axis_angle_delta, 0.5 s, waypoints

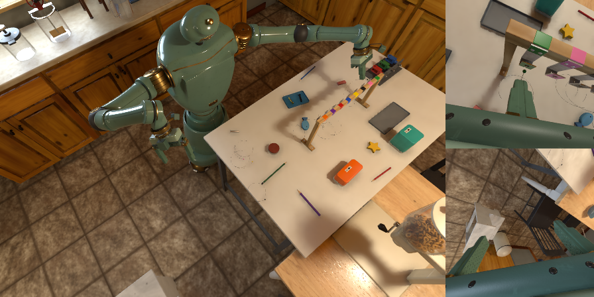R 511 -362 310, 48 -1 -87, 61 73 33, 110. L 601 616 177, 50 1 -87, 16 -98 8, 0. Base. Camera 973 -417 1153, -41 22 -88, 57 82 -6

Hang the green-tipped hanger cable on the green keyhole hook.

left position: 0.5 -0.1 -0.1; gripper: 0.1
base: 0.0 0.0 0.0
